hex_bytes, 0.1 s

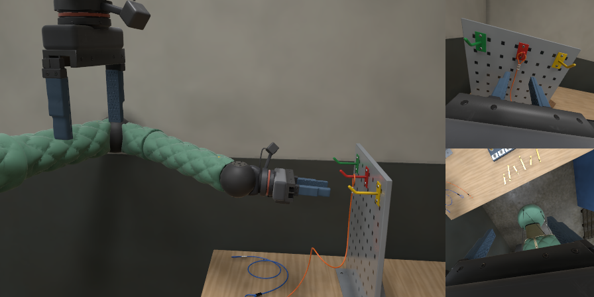R -173 104 560, 0 100 0, -29 0 -96, 110. L 244 346 978, 99 7 -11, -11 0 -99, 40. Camera 649, 0 24 97, 100 0 0

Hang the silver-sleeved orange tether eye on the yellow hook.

8008008008008008000007FF7F583B800800800A29
